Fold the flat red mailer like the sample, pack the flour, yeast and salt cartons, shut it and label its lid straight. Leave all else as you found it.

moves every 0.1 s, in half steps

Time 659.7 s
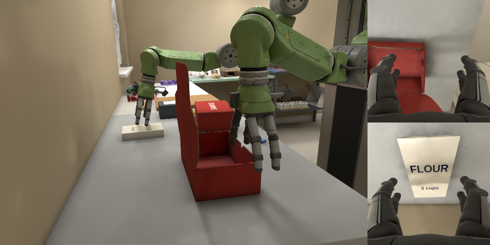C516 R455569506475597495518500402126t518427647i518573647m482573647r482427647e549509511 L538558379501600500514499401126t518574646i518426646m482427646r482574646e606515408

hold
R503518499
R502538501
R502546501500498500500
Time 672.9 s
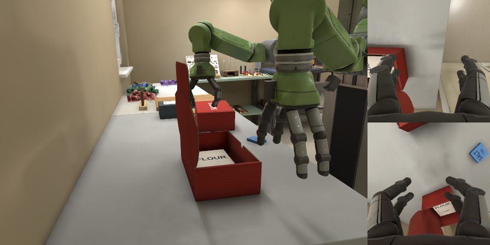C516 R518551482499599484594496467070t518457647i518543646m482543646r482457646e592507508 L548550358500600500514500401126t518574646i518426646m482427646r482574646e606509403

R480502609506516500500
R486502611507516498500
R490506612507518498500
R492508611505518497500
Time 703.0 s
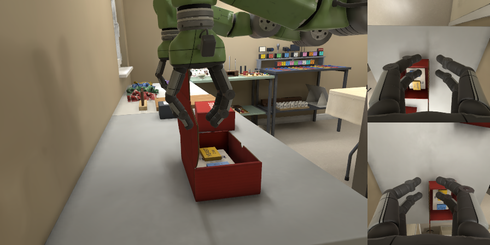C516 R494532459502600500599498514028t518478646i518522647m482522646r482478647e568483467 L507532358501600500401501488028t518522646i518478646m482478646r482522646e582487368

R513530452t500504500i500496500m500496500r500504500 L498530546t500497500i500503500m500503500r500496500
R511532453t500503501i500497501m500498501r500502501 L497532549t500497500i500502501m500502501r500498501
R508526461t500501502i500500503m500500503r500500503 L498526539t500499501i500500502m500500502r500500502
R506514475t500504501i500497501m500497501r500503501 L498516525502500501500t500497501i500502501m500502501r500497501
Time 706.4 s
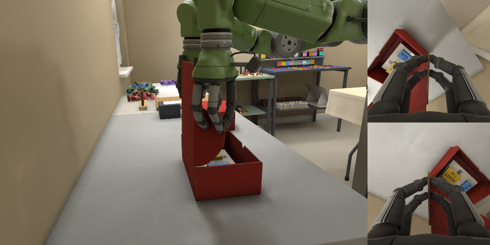C516 R508539445495600499570503428000t518494646i518506646m482506646r482494646e583500463 L516540374496600499441497419000t518506646i518494646m482493646r482506646e595491375

R521502488496538505500e523514501 L516500516501462504500e515518505
R519504487496538507500e513500500 L516500516502462507500e517524505
R519502487496538507500e513496500 L514500517502462507500e517518505
R519504485494536506500e513500500 L514502517502462507500e517516505
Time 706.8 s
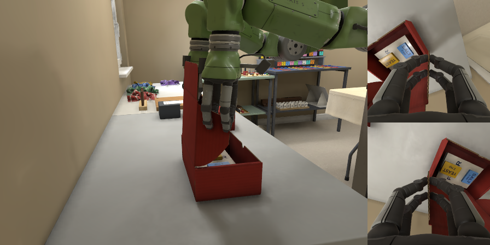C516 R511540442490600499547504412000t518494646i518506646m482506646r482494646e588502463 L519540377492600499466496406000t518506646i518494646m482493646r482506646e600495376

R519504485493536508500 L514500517502462507500
R517506485493538510500 L514502517503462509500
R517506486493538510500 L513502519503462509500
R515506486491536510500 L511502518503462509500
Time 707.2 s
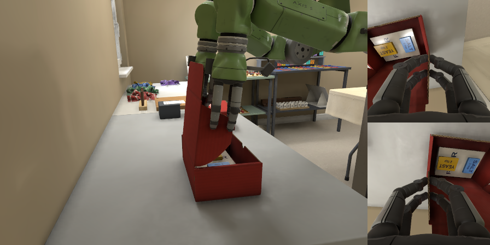C516 R514541439484599498520501402000t518494646i518506646m482506646r482494646e593506463 L521541380486599498493497400000t518506646i518494646m482493646r482506646e605497377

R515508486491534510500 L509502518505464510500
R523516493491522520500 L509504518505464510500
R532524500494510532500 L512504516505464512500
R539532504494502538500 L521510513502476521500
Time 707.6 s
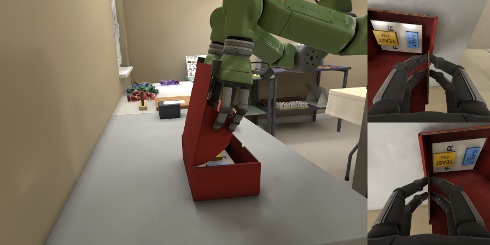C516 R517543438470595496503497400000t518494646i518506646m482506646r482494646e603514466 L523543384480598497520501402000t518506646i518493646m482493646r482506646e610499377

R538538506494498538500i500468480r500531480 L530518510499490531500t500478486i500531480m500531480r500471482
R534542505494498538500 L536524505495498534500
R530544503494500540500 L534526505495500536500
R527546502495500541500 L530530503495500536500
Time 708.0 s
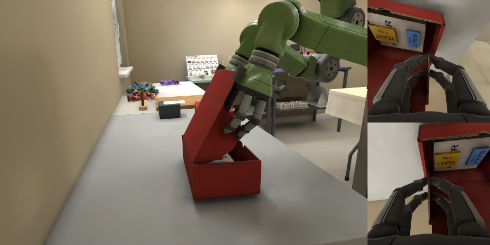C516 R523549439445583492505494400000t518494646i518506646m482506646r482494646e623523474 L528547385455589493523504403000t518506646i518494646m482493645r482506646e630508375

R524548503495498541500 L529534503495500534500
R520548504494498538500 L524534503495500534500
R516546503495500534500 L522536505495500534500
R510534501497500524500 L518536504495500534500
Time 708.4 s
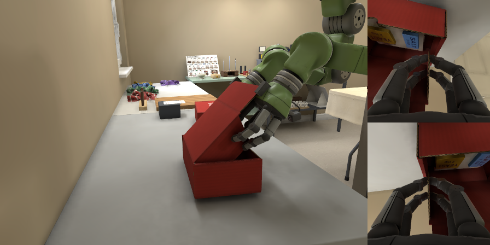C516 R527556439426566490506492401000t518494646i518506646m482506646r482494646e639525484 L533554386433574490522507403000t518506646i518494646m482493645r482506645e648513370

L516536503497500530500
L510524503498502518500
hold
hold
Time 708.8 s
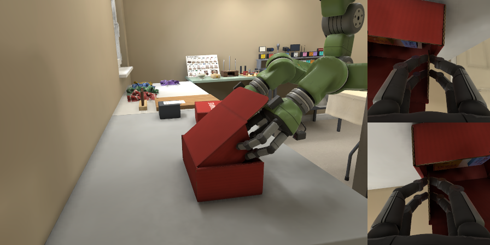C516 R528558439423563489507492401000t518494646i518506646m482506646r482494646e641525485 L535559386423563489520508402000t518506646i518494646m482494646r482506646e656515366

L499500502
Rt500518490i500474485m500475485r500525485
R504504501503498503500t500507497i500489495m500490495r500510495
R508506501505496504500t500499500i500501500m500500501r500499500
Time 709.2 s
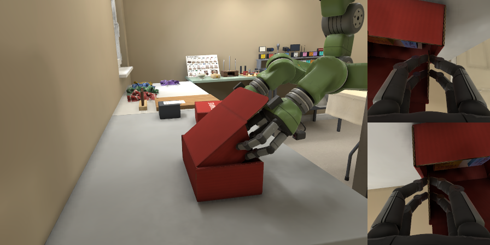C516 R528558439422562489508493401000t518493646i518506646m482507646r482493646e642525486 L535559386423563489520508402000t518506646i518494646m482494646r482506646e655515366

R508506501503496503500t500499500m500501500
R508502501t500499500i500502500m500502500r500499500
R516492503t500499499m500502499r500499499
R526480504t500496499i500505499m500505499r500496499
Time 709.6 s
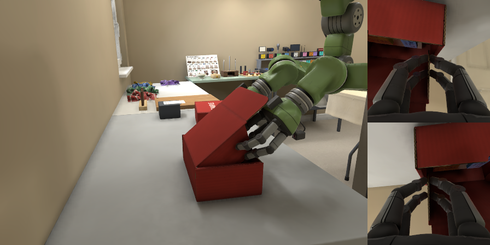C516 R530559439422561489509494401002t518490647i518509646m482508646r482490647e643525487 L535559386423563489520508402000t518506646i518494646m482494646r482506646e655515367

R538468506t500489499i500511500m500511500r500489499
R546464508502500501500t500484500i500513501m500513501r500484500
R532466519511492504500t500486500i500511501r500489500
R512472529522484505500t500495500r500495500
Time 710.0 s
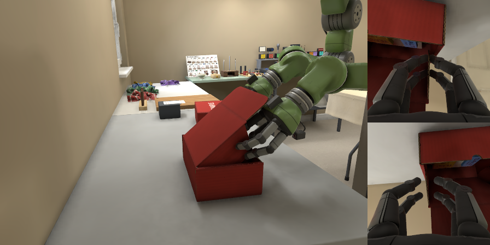C516 R537552441421561489512497401029t518475646i518520647m482520646r482477646e648521493 L535559386423563490520508402000t518506646i518494646m482494646r482506646e655515367

R501474538527480507500t500502500m500503500
R498474539531480508500e530500486 Le501498498
R498474539533480508500r500501501
R499474537534478506500
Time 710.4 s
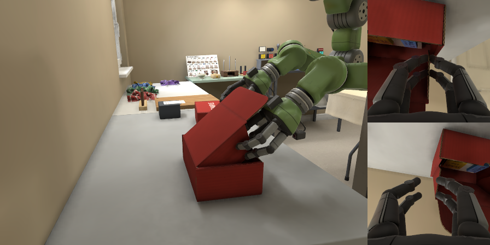C516 R537546449420559491526520405030t518477646i518523647m482523646r482476646e655520491 L535559386423563489520508402000t518506646i518494646m482493646r482506646e655515367

R500474532532478506500
R501476523531478508500
R501480515531478508500
R501484511533478508500
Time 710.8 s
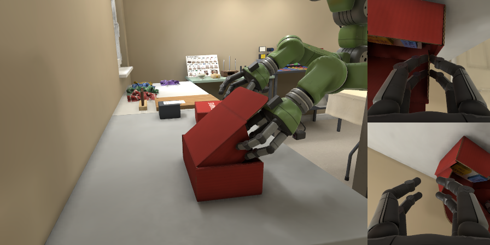C516 R538541454419558491539542418030t518477646i518523647m482523646r482477647e659517488 L535559386423563489520508402000t518506646i518494646m482493646r482506646e655515367

R502484507533480508500
R503486505531480508500
R503486503532478506500
R501486503532478506500
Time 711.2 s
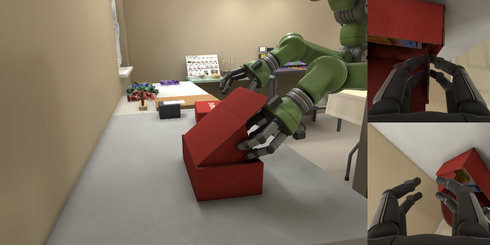C516 R538538455417556492548561437030t518477646i518523647m482523646r482477647e661515488 L535559386423563489520508402000t518506646i518494646m482494646r482506646e655515367

R502486501531478508500
R503486499531478508500
R503488497531478508500
R504490495532478506500t500501500i500498499m500498500r500502499
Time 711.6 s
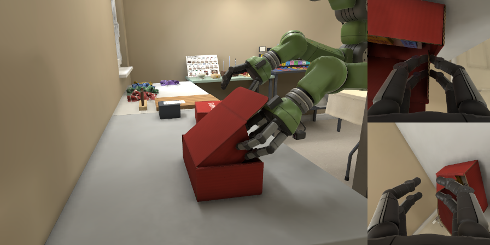C516 R539535455416554491553576461030t518477646i518523647m482523646r482477647e662514489 L535559386423563489520508402000t518506646i518494646m482493646r482506646e655515367

R504488489532478506500t500503499i500494498m500495499r500506498
R504488480531478508500t500501500i500498500m500499500r500502500
R507494471531480508500t500503500i500495499m500495499r500506499
R508498463531480508500t500508498i500488496m500488496r500512496
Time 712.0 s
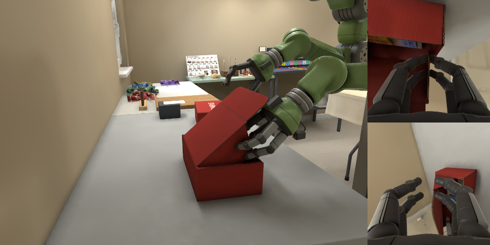C516 R540533451415552490553584489025t518479646i518519646m482520646r482481646e659513494 L535559386423563489520508402000t518506646i518494646m482493646r482506646e655515367

R506498447525482506500t500502501i500500501m500499501r500500501
R509498432520486504500t500504499i500494499m500494499r500506499
R511500411512492502500t500498501i500504502m500504502r500496502
R516500398t500502500i500498500m500498500r500502500
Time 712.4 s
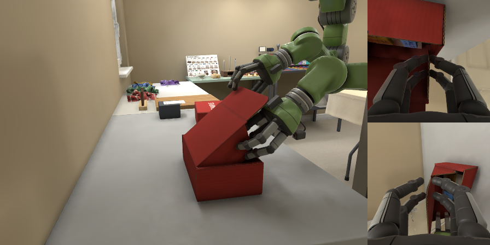C516 R541533437415551489550586507014t518484646i518514645m482514645r482487645e645516500 L535559386423563489520508402000t518506646i518494646m482494646r482506646e655515367

R516500404t500508497i500489496m500489496r500511496
R512498424t500502501i500498501m500498501r500502501
R508498456t500502502i500499502m500498502r500502502
Rt500500502i500506503m500501503r500494502
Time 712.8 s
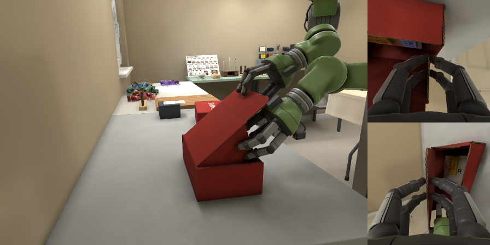C516 R543533421415551489550586507008t518487646i518511646m482511646r482489646e631521494 L535559386423563489520508402000t518506646i518494646m482493646r482506646e655515366

Rt500504501m500497501
Rt500506500m500495500
Rt500505500m500494500
R500500500t500506500
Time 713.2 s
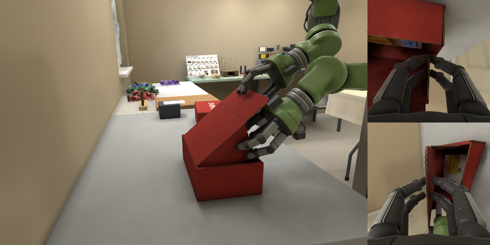C516 R544533421415551489551586507007t518491647i518514647m482508647r482485646e631521494 L535559386423563489520508402000t518506646i518494646m482493646r482506646e655515366

Rt500509495i500486494m500487493r500513495
Rt500517490i500474487m500475485r500525488
Rt500523485i500468481m500468477r500531482 Lt500481490i500525486m500526484r500476487
Ri500475486m500469479r500525486 L503502497497502503500t500493497i500510496m500511495r500490496
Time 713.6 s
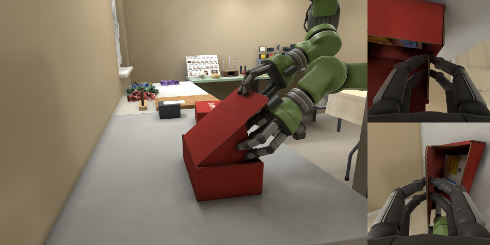C516 R544533421415551489551586508000t518493646i518506643m482506646r482492644e631521494 L535559386423563489520508402000t518506646i518494646m482493646r482506646e655515366

Ri500476486 L508504494494504505500t500501500i500499500m500499500r500501500
Rt500521487e500498500 L510504495494504505500t500501500e512510495
L509500499t500501500i500498500m500499500r500502500e510512495
L516492501t500501499i500498499m500499499r500502499
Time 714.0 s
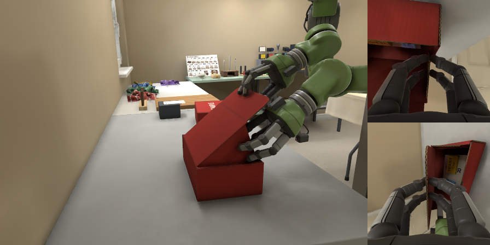C516 R544533421415551489551586508000t518493646i518506643m482505646r482492644e631521494 L536559385421561489517505402001t518509647i518492646m482490647r482508647e658516366

L526480504t500504499i500494500m500496499r500506500
L538470506t500510499i500490500m500491499r500510500
L546464502501498498500t500511500m500491501
L533474469501500492500t500507500m500494501
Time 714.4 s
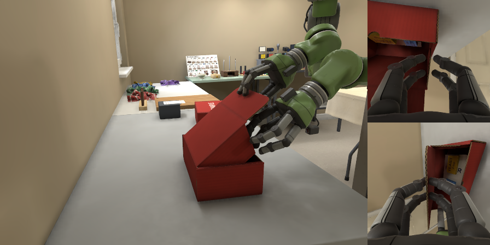C516 R544533421415551489551586508000t518493646i518506643m482505646r482492644e631521494 L543554386422561489518505402018t518518646i518484646m482484646r482516646e663513361

L512486430501500484500t500502501i500496501m500496501r500504501
L484494413503500478500t500505500i500492500m500492500r500508500
R500500500497500501500 L463494419503502471500t500510500i500487500m500487500r500513500
R499502502498500506500 L437500440505504466500t500512500i500486500m500487500r500513500
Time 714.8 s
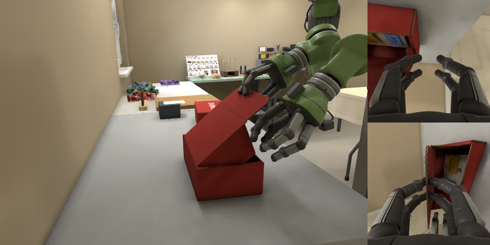C516 R544533421415551489550586507000t518493646i518506643m482505646r482492644e631521494 L542552370432572491518504402033t518525646i518476646m482476647r482524647e661513374

R499504502497500510500 L417504463503504463500
R500506500498500512500 L405504476504502461500i500495500r500505500
R500506500498500512500 L400504483504502461500
R498508499496500511500 L400506485504502461500
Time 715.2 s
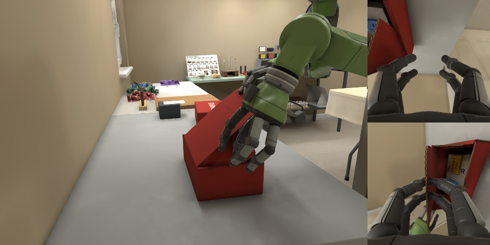C516 R544533421411544488543590507000t518493646i518506643m482505646r482492644e631521497 L523554364453588495516503401050t518533646i518467647m482467647r482533647e628513374

R498510499496500511500i500477487 L399508487504502461500
R497510501498500514500 L402506490503502463500
R496510501498500514500 L407506496503502463500
R496510501498500512500 L417510516502502467500
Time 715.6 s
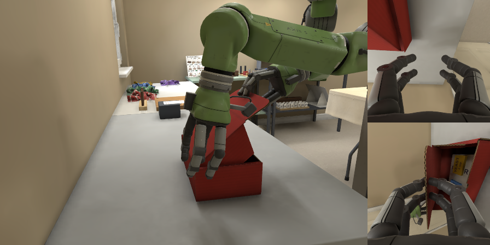C516 R543535421407535487535594506000t518493646i518505643m482505646r482492644e631522499 L504556362479598498515501401051t518533646i518467647m482467647r482533647e593502371

R496510499496500511500 L427512540502502473500
R497510501496500513500 L448516570502502482500
R497508501498500514500 L468516593501502490500
R499510502498500514500 L483520606501500492500
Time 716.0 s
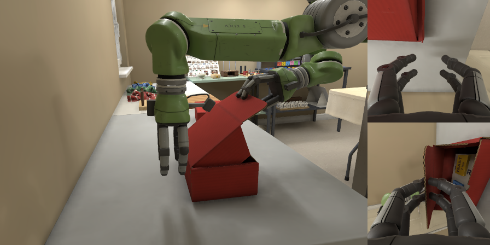C516 R542536421405527487527596504000t518493646i518505643m482505646r482492644e631523501 L492559375495600499514500401051t518533646i518467647m482467647r482533647e573492375

R500512500498502514500 L486520609502500494500
R498516499498500514500t500522487i500479488r500526485 L489526606501500496500
R496518499498500512500 L493532601501500496500
R496518501496500511500 L501534584
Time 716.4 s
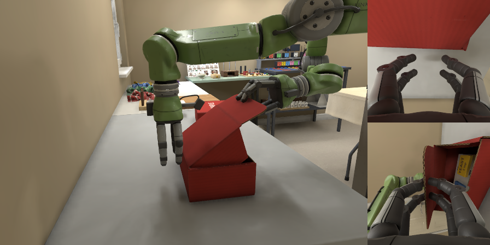C516 R542538421402518487518598503000t518493646i518505643m482505645r482492644e631525501 L490565398500600499514499401051t518533646i518467647m482467647r482533647e565488386

R498516499496500513500 L509532564
R498518499498500514500 L519522538
R499518497498500512500 L532514519
R497514497499500508500i500477486m500471481 L533514508t501498500i500498501m500501500r500499500
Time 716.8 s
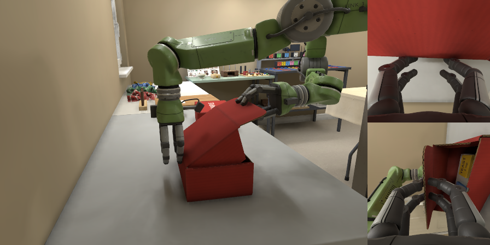C516 R542541421401508487508600502000t518492646i518504642m482504645r482491644e630526501 L491568406498600499514499401051t517537647i518470646m482467647r482533647e566489390

R493510496 Lt502495499i500503499m500506499r500493499
Lt502491498i500509498m500512497r500488497
Lt502488498i500511497m500514497r500486497
L516512501501500498500i500508498m500508498r500492498
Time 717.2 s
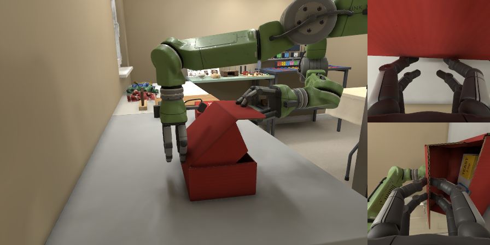C516 R542542421401506487506600502000t518493645i518506643m482505645r482493643e630526501 L493569407499600500513500401047t517536646i518473645m482477644r482523645e567490390

Lt501492500i500503500m500499501r500500501
Ri500475485m500470480r500524487 Li500500501m500494502r500506502
Lt501496500i500498501m500492502r500507502
R494504498499500497500t500513494i500484492m500480489r500515493 L508510501r500506501
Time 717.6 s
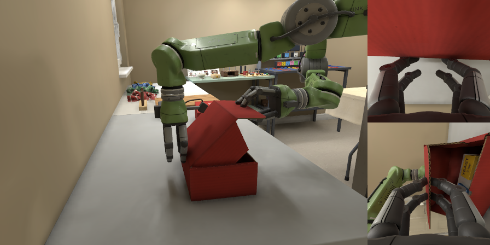C516 R542542421401506487506600502000t518493645i518506643m482505646r482493643e630527501 L493569407499600500513500401044t517533646i518473645m482475646r482525646e568490390

R485508501499502496500t500502499i500497499m500496499r500503499e504500495 L498510508501502498500t501499500i500496501m500494501r500506501e487504506
R480514502501502492500t500499500i500501500m500501500r500499500e511500487 L491510510t501501500i500493501m500493501r500508501e483504507
R485524501500500485500t500499500i500501500m500501500r500499500e507500490 L492506506t501503500i500491501m500492500r500508500e490504505
R489530501502500480500t500499500i500501499m500501499r500498500e507498492 Lt500504500i500492501m500494500
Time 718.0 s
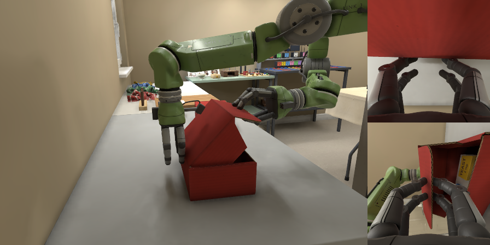C516 R539544421401511488511599501002t518490646i518508645m482508647r482491643e631527499 L492570408500600500512500401049t518534646i518468646m482467647r482533647e565490391

R494534500503500476500t500498500i500501499m500502499r500498500e505496491 Lt500503500i500493500m500497500r500503500
R494536500505500472500t500492500i500508500m500510499r500491501e506498487
R496536501503500470500t500484501i500516501m500518499r500482503
R496536501504500468500t500477500i500523500m500524498r500474503 Li500497500
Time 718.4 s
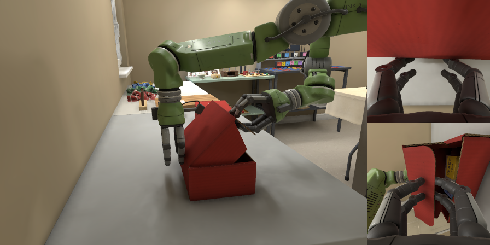C516 R538551421405529488528596503020t518482646i518518645m482517646r482482644e632526497 L492570408500600500512500401056t518536646i518464646m482464646r482536647e565490391

R496530501506500468500t500476500i500524500m500523499r500471502
R504518508505500470500t500485499i500511500m500511500r500476500
R525500527503500471500t500498500i500501501m500501501r500484500
R538474539503500471500t500500501i500500501m500500501r500491500
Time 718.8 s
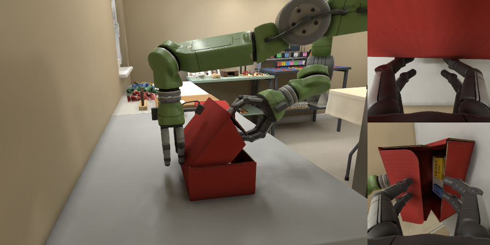C516 R540555424413548489547588506060t518460646i518536646m482536646r482453646e634524497 L492570408500600500512500401058t518536646i518462646m482464647r482536647e565490391

R533440529505502472500t500505501i500497501m500497501r500509501e513482504 Li500499500
R520424510505502472500t500505500i500498500r500513500e497494476 Li500500501
R507430498504500474500t500505500r500513500 Lt500499500
R497440497503500476500t500502500i500497500m500497500r500503500 Li500501500
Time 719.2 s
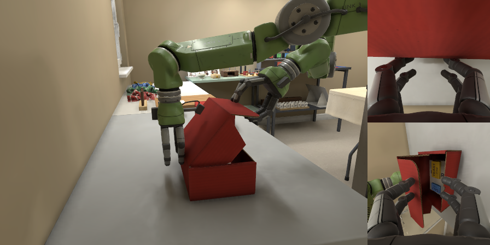C516 R544543428423564491563577508052t518466646i518534647m482533647r482461646e635521495 L492570409500600500512500401058t518537646i518462647m482464647r482536647e565490391

R495444496503500476500t500508499i500488498m500489498r500508500 Li500501500
R489438496503500476500t500509498i500487497m500488497r500510499
R468422494505500470500t500499500i500502500m500503500r500503500 Li500501500
R460420494505500470500t500495501r500500501
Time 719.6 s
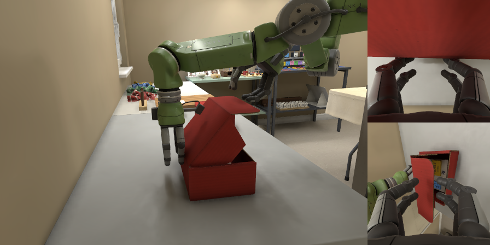C516 R541530427437577493576564510035t518473645i518524645m482524645r482469646e628518481 L492570409500600500512500401057t518536646i518463647m482464647r482536647e565490391

R475448494502500482500m500509502r500498501 Li500502499
hold
Rm500501500 Li500501500
R504498501
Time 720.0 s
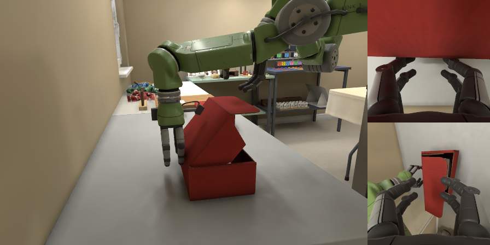C516 R537524426443582493582557510049t518467647i518532646m482533647r482467647e622514474 L492571408500600500512500401055t518536646i518465646m482464647r482536647e565490391

hold
R501500498 Li500499500
R484508497502500492500 L502500501e499506502
R463514497504500482500 L501498503e499512504
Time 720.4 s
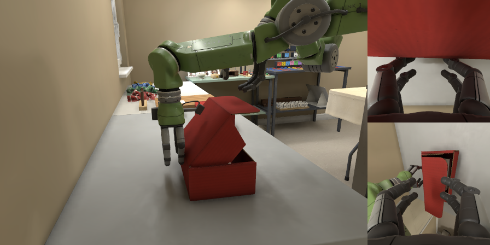C516 R536525426445583494582556510050t518467647i518532646m482533646r482467647e620514473 L492570409500600500512500401055t518536646i518464647m482464647r482536647e565491391

R455526496502500480500 L501498504500502500500
R461540496502500480500
R482554498502500482500
R502562501500500485500
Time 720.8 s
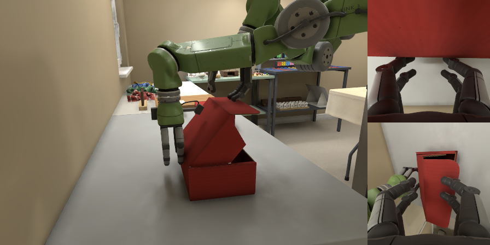C516 R529533426458591495590542511050t518467647i518532646m482533646r482467647e612512467 L491571409500600500511500401056t518536646i518464647m482464647r482536647e565492392

R510566501502500488500
R506564500503500490500
R500556500501500504500
R496546499496500518500
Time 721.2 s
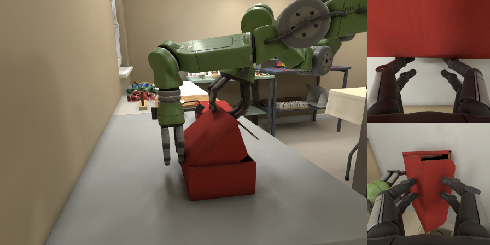C516 R530546426463593496592537511050t518467647i518533646m482533646r482467647e613516468 L492570409500600500512500401056t518536646i518464647m482464647r482536647e565492392

R492538499496500518500i500500501
R486532498
R488520498
Rm500499501 L503500499
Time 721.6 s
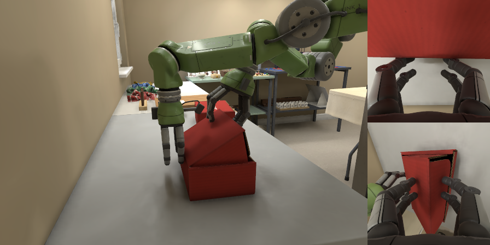C516 R528553426457590495589544511052t518467647i518535647m482534646r482467647e616520470 L492570409500600500512500401056t518536646i518464647m482464647r482536647e565491392

hold
Ri500498500m500498501
R498500499i500497500m500497500 Lt500502500i500499500m500498500r500501500
R494506498500500500500 L503498499
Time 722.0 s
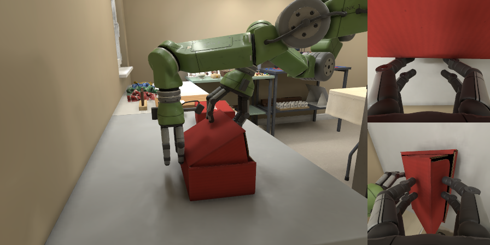C516 R527553426457590495589544511052t518467647i518535647m482535647r482467647e616520470 L492570409500600500512500401056t518536646i518464647m482464647r482536647e565492392

R490514499501498498500 L501500496500498500500
R492516498499498502500m500497500 Li500498500r500501500
R499516497499500508500i500497499
R508516501500500515500i500496499
